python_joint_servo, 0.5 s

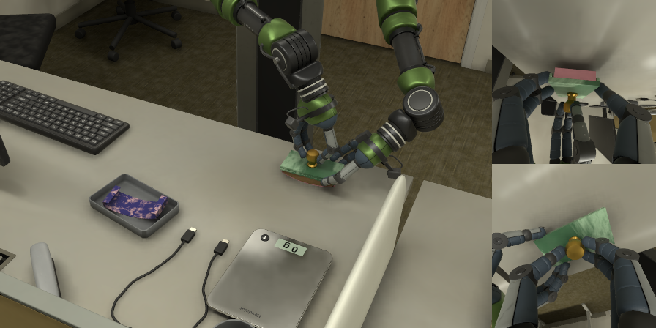R joints -33 8 78 11 -47 163, 489 61 66, 0 0 -100, -70 -72 0, 23, tips 0 -20 145, 12 20 146, -12 19 146. L joints 7 14 53 63 -63 136, 509 105 36, -29 -63 -72, 91 -42 0, 60, tips 0 39 146, 12 -40 146, -12 -37 146. Torso joints 725. Base. Camera 1580 -72 907, -78 -1 -62, -1 100 0
right.servo_j([-0.574, 0.134, 1.369, 0.193, -0.828, 2.837])
right.gripper.move(0.023)
right.move_thumb(0.000, -0.020, 0.145)
right.move_index(0.012, 0.020, 0.146)
right.move_middle(-0.012, 0.019, 0.146)
left.servo_j([0.124, 0.252, 0.927, 1.092, -1.095, 2.375])
left.gripper.move(0.060)
left.move_thumb(0.000, 0.039, 0.146)
left.move_index(0.012, -0.040, 0.146)
left.move_middle(-0.012, -0.037, 0.146)
torso.move(0.725)
base.move(0.000, 0.000, 0.000)

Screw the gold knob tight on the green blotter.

right.servo_j([-0.576, 0.132, 1.370, 0.186, -0.823, 2.844])
right.gripper.move(0.042)
right.move_thumb(0.000, -0.030, 0.145)
right.move_index(0.012, 0.029, 0.146)
right.move_middle(-0.012, 0.030, 0.146)
left.servo_j([0.124, 0.250, 0.929, 1.094, -1.095, 2.372])
left.gripper.move(0.045)
left.move_thumb(0.000, 0.035, 0.145)
left.move_index(0.012, -0.035, 0.146)
left.move_middle(-0.012, -0.036, 0.146)
